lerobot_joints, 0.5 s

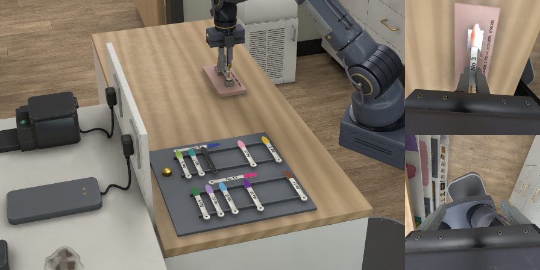R joints -30 -13 4 114 -16 90 53, 251 -170 281, 0 0 -100, -31 -95 0, 110. L joints -6 44 -4 76 -20 62 -21, 566 204 73, 0 0 -100, -55 -84 0, 11. Torso joints 495. Base. Camera -666 1672 1000, 57 -63 -53, -75 -66 -2
{"right_j1.pos": -30.3, "right_j2.pos": -12.9, "right_j3.pos": 3.6, "right_j4.pos": 113.9, "right_j5.pos": -15.6, "right_j6.pos": 90.3, "right_j7.pos": 53.0, "right_grip.pos": 100, "left_j1.pos": -5.7, "left_j2.pos": 44.3, "left_j3.pos": -4.1, "left_j4.pos": 75.8, "left_j5.pos": -19.7, "left_j6.pos": 62.5, "left_j7.pos": -20.9, "left_grip.pos": 10, "t1.pos": 494.9, "forward.pos": 0.0, "left.pos": 0.0, "turn_left.pos": 0.0}

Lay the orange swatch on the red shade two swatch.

{"right_j1.pos": -30.3, "right_j2.pos": -12.9, "right_j3.pos": 3.6, "right_j4.pos": 113.9, "right_j5.pos": -15.6, "right_j6.pos": 90.3, "right_j7.pos": 53.0, "right_grip.pos": 100, "left_j1.pos": -5.1, "left_j2.pos": 45.8, "left_j3.pos": -4.3, "left_j4.pos": 76.7, "left_j5.pos": -19.9, "left_j6.pos": 60.0, "left_j7.pos": -20.7, "left_grip.pos": 24, "t1.pos": 494.9, "forward.pos": 0.0, "left.pos": 0.0, "turn_left.pos": 0.0}
